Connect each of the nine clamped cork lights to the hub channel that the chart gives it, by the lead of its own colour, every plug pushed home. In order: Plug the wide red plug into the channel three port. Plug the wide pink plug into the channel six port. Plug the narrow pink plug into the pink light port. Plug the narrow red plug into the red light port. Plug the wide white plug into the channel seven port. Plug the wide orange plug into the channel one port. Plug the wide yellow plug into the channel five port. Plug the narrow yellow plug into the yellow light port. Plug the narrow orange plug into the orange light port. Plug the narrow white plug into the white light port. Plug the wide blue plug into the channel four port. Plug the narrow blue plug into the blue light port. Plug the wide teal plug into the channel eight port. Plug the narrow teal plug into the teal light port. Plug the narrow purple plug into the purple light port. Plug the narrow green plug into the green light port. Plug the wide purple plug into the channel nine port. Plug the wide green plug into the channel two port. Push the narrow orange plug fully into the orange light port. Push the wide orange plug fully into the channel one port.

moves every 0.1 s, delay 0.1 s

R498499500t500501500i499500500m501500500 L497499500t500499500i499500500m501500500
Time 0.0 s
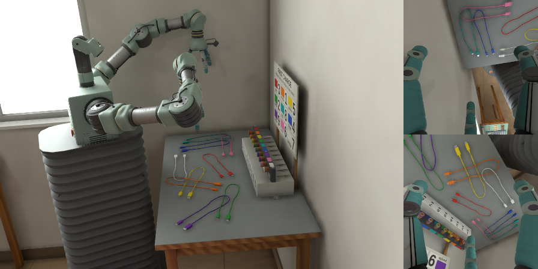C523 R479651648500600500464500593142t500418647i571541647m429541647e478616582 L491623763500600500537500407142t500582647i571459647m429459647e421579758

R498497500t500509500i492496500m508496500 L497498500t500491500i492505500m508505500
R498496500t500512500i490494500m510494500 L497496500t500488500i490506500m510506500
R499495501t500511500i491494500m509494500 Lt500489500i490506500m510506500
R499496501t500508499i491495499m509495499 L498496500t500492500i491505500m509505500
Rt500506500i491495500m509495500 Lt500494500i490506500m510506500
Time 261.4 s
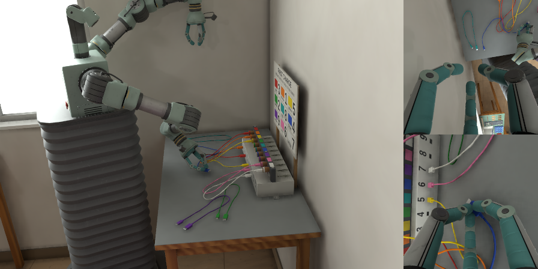C523 R490716666563564456447577537006t500493645i512506646m487506646e476644635 L490592763500600500537500407030t500523647i520489647m480489647e421548758

Ri510506501m491506501
Rt500491500
Ri503502500m497502500
R498498499
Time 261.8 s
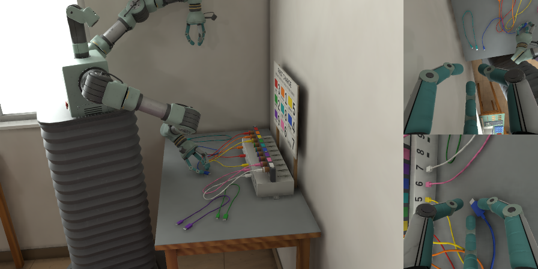C523 R490716666563564456447577537032t500476646i521512646m479512646e476645635 L490592763500600500537500407030t500523647i520489647m480489647e421548758

Rt500501500i499500500m501500500
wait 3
R499502501500506500500
R500506502500512500500
R500509503500512500500
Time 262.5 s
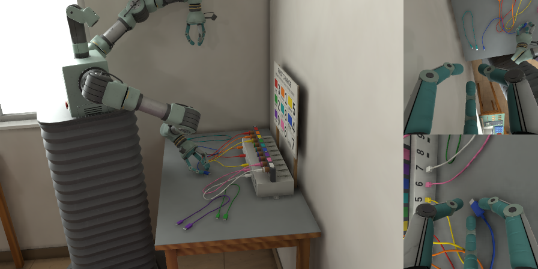C523 R490717666562564455448577538031t500477646i520512647m480512647e475645637 L490592763500600500537500407030t500523647i520489647m480489647e421548758

R499509502
R499507501
R499506499
hold
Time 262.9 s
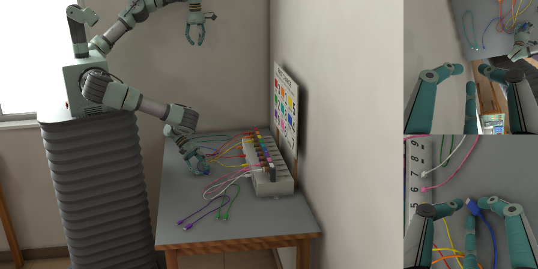C523 R490720667558564449452577542028t500477646i521508646m481509646e474646639 L490592763500600500537500407030t500523647i520489647m480489647e421548758

Ri499504501
Rm499505502
Ri499506501m499507502
hold
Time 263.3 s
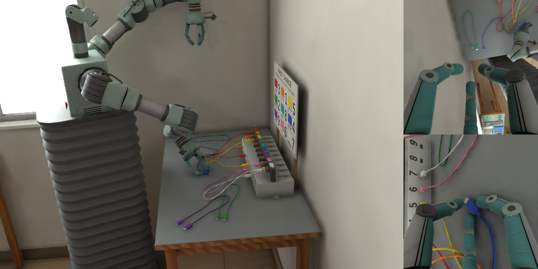C523 R490720667558564449452577542027t500477646i521507646m481507645e473647639 L490592763500600500537500407030t500523647i520489647m480489647e421548758

Ri499507501m498509502
Ri499508502m497509503
R499504497i499509502m497510503
Rt500504500i495506501m502505502
R499505497i495503501m503502501
Rt500504500i494502501m504502501
Rt500504500i495502501m504502501
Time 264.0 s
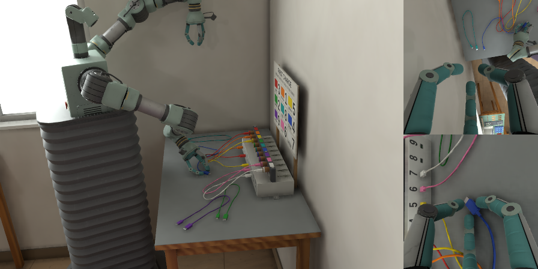C523 R490720668558564449452577542022t500480646i518505646m483505645e473647639 L490592763500600500537500407030t500523647i520489647m480489647e421548758

Rt500504500i495503501m504502501
Rt500504500i495503501m504503501
Rt500504500i499505501m500505501
Rt500504500
